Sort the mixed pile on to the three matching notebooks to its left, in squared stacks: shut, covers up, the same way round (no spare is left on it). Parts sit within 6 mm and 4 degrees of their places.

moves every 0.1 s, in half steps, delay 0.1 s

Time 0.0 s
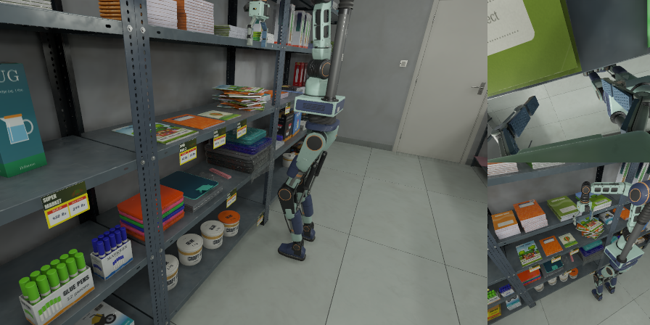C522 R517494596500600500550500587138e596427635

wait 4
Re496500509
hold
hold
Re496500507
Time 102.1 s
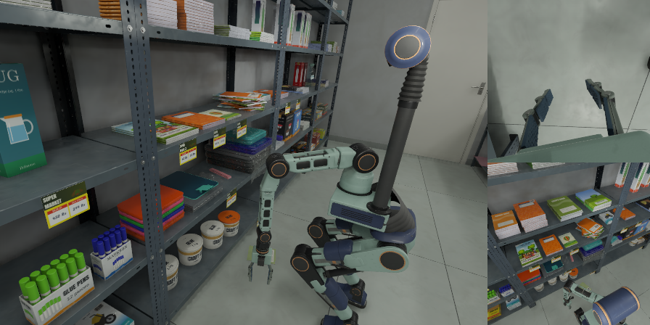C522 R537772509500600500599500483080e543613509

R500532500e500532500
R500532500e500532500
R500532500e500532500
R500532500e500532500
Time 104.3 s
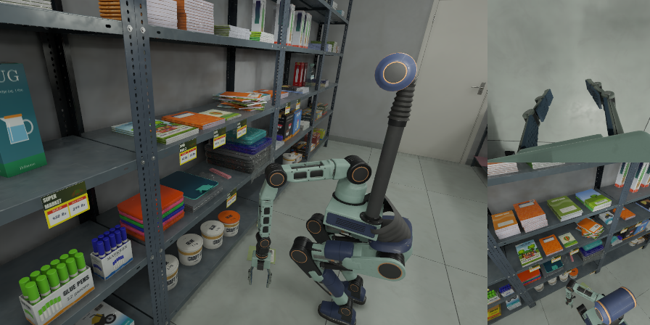C522 R538784522500600500599500483080e545626524

B514468500
B515466500
B515464499
B515463499
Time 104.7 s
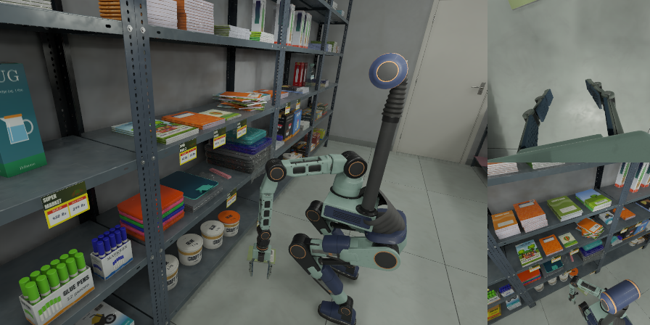C522 R540784538500600500599500483080e546626540

B516462500
B516463500
B515465500
B514466500
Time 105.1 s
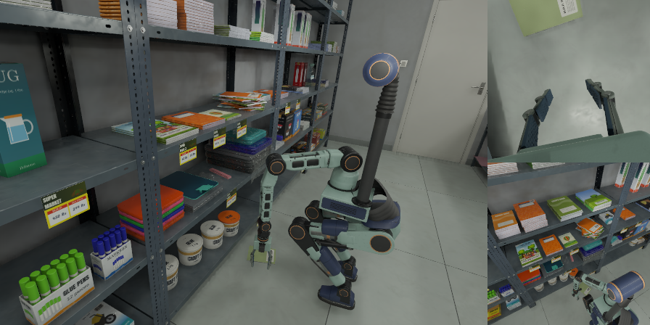C522 R542784555500600500599500483080e549626558

B514468500
B513471500
B511474500
B509479500
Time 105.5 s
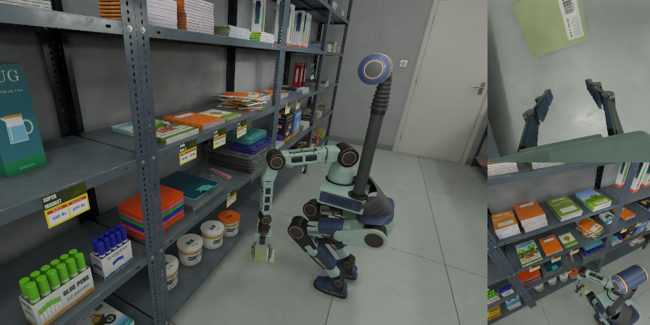C522 R544784570500600500599500483080e550626572

B508482500
B506486500
B504490500
hold
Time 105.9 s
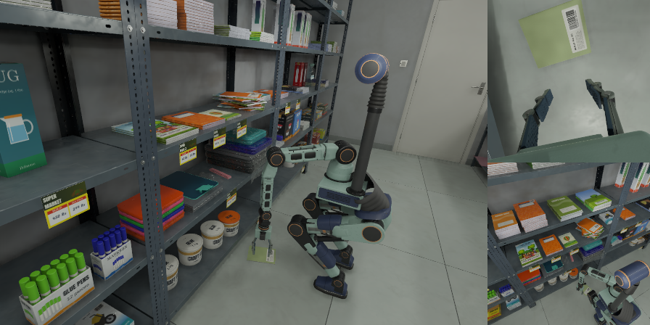C522 R545784579500600500599500483080e551626579

hold
hold
R501532510
R502564518
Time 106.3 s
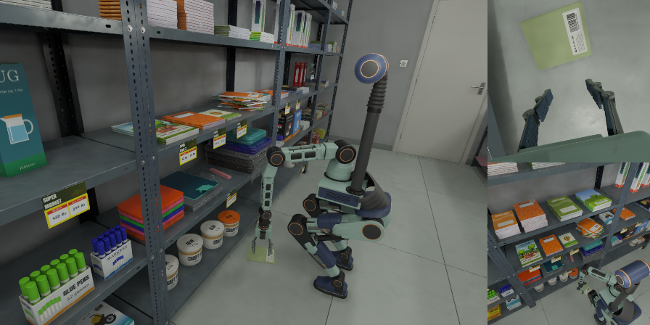C522 R545785579500600500599500483080e551629580

R506578523
R502574523
R502574523
R503572521
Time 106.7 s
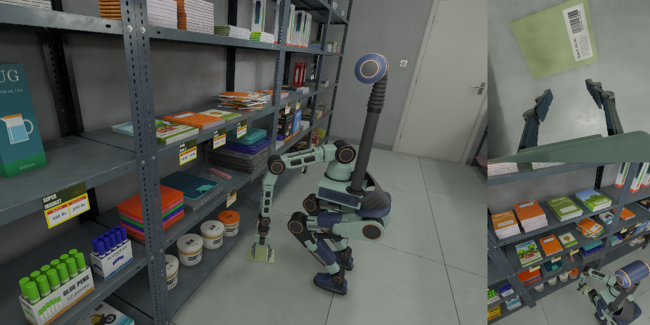C522 R545802584501600500599499483080e556646585

R501548513
R499524504
R499516502
R502514501
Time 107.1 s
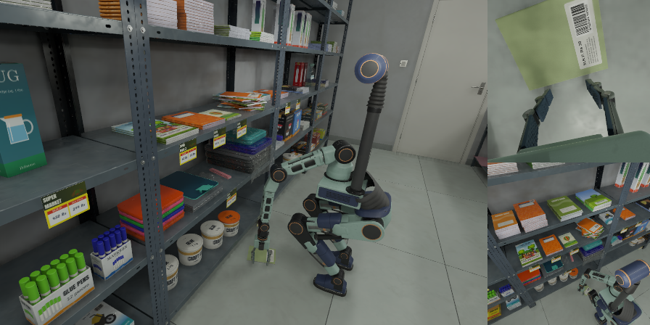C522 R546811586500600500599500483080e559654587

R500508500
hold
hold
R500504500
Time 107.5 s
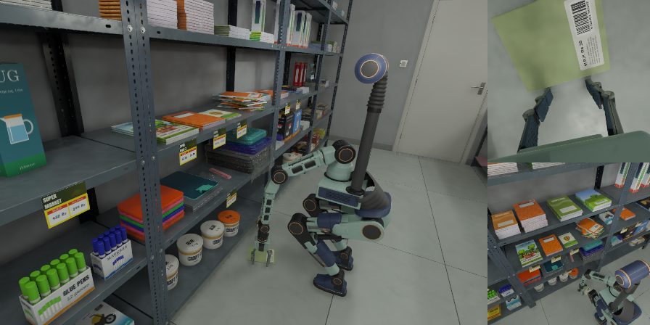C522 R546813586500600500599500483080e560655586

R500508500
hold
hold
R501502498
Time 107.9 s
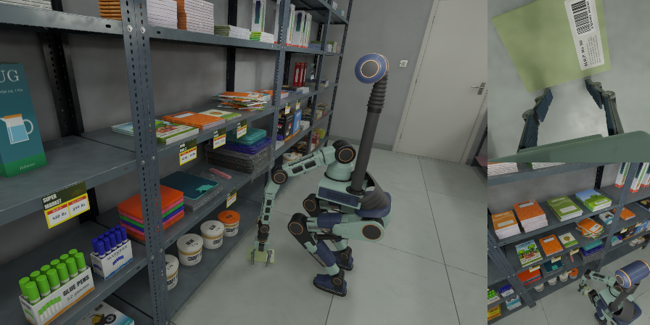C522 R546813586500600500599500483081e560656586

R503498502
R506498516500500500497
R508500534500502500500
R514500550500508500500
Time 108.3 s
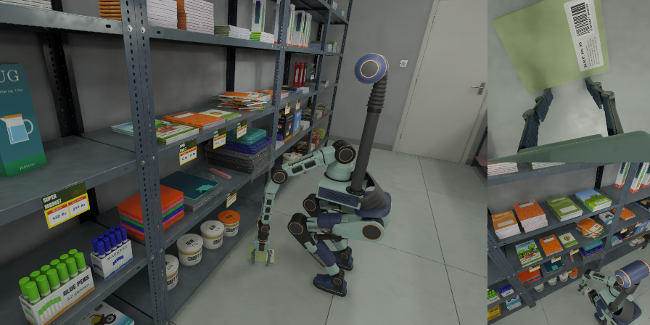C522 R547813589500600500599500483079e560655589

R520500557500516500500
R521500562500520500500
R518500563500522500500
R518500563500522500500
